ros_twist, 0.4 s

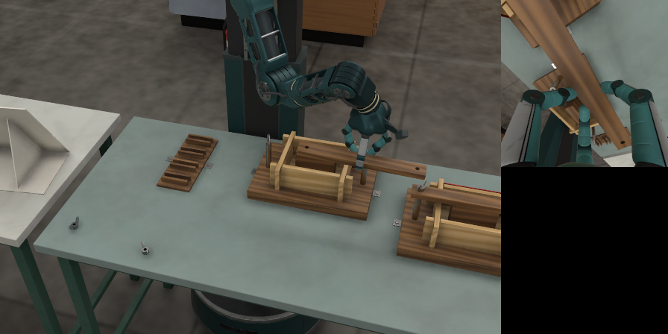R 246 350 209, -4 -7 -100, 52 -86 3, 36, tips 0 -22 149, 31 18 152, -18 10 149. Base. Camera 1420 451 1133, -73 -24 -64, -29 96 -3

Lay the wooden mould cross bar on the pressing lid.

twist: {linear: {x: -0.159, y: -0.179, z: -0.040}, angular: {x: 0.11, y: -0.13, z: -0.05}}
gripper: {position: 0.021}
thumb: {thumb_x: 0.000, thumb_y: 0.000, thumb_z: 0.000}
index: {index_x: 0.000, index_y: 0.000, index_z: 0.000}
middle: {middle_x: 0.000, middle_y: 0.000, middle_z: 0.000}
cmd_vel: {linear: {x: 0.000, y: 0.000}, angular: {z: 0.000}}
